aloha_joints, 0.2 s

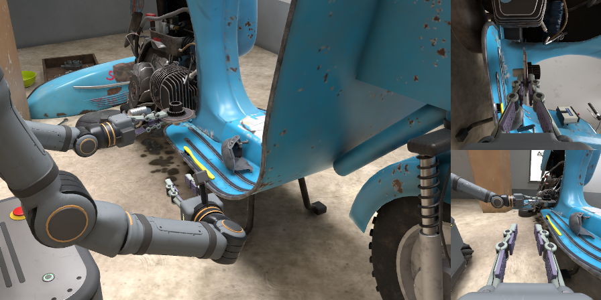R joints 14 0 50 93 -86 63, 466 7 274, 9 100 0, 100 -9 0, 34. L joints -7 15 72 17 26 -90, 570 346 280, 100 9 2, -2 0 100, 6. Torso joints 205. Camera 68 -874 857, 45 77 -46, 86 -51 -1
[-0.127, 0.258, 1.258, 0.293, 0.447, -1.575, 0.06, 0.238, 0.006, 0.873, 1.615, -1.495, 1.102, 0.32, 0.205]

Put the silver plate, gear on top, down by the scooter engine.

[0.018, 0.222, 1.004, 0.309, 0.553, -1.618, 0.00, 0.238, 0.006, 0.872, 1.616, -1.496, 1.101, 0.32, 0.205]
